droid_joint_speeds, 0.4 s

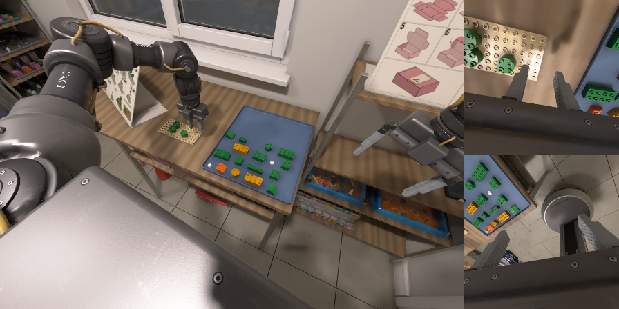R joints 135 22 -130 115 -41 32 -157, 468 -131 286, -5 21 -98, -32 -93 -18, 110. L joints 97 52 -117 86 -68 5 -51, 531 459 70, 1 0 -100, 8 -100 0, 40. Torso joints 713. Camera 114 38 621, 53 31 -79, 51 -86 0

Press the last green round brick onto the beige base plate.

[0.00, 0.00, 0.00, 0.00, 0.00, 0.00, 0.00, 0.00, -0.08, -0.48, 0.18, -0.05, -0.09, -0.01, 0.46, 0.61, 0.000]
